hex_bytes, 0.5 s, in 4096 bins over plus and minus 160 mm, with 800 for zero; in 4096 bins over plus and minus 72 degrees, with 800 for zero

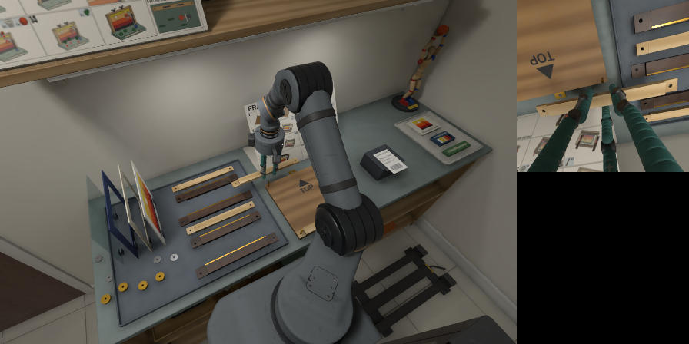R 36 742 619, -1 100 0, -55 -1 -84, 38. Base. Head -26 50. Camera 826, 0 77 64, 100 0 0

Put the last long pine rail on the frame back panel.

B133C281280B8017FDC89800800800800800
